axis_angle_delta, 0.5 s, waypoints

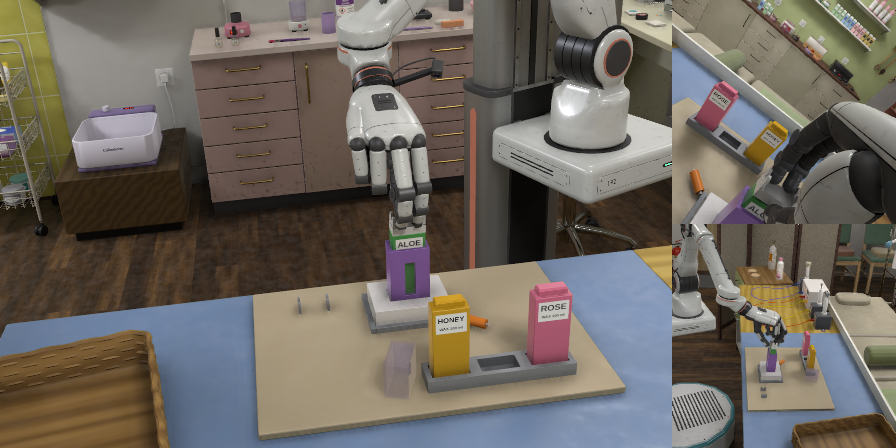R 279 -573 1004, 21 -10 -97, 92 -32 23, 22, tips 20 44 176, 34 86 177, 9 88 178, -14 61 80, -31 59 72. Base. Camera 1193 -1130 1516, -81 39 -44, 46 88 -7

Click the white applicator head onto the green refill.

position: 2.1 0.9 4.6; rotation: -0.29 0.15 0.95 14.1; gripper: 3.8; thumb: 0.1 -0.5 0.1; index: 0.0 1.1 0.1; middle: -0.1 0.9 0.0; ring: 0.0 -0.4 1.4; little: 0.1 -0.4 1.1
base: 0.0 0.0 0.0
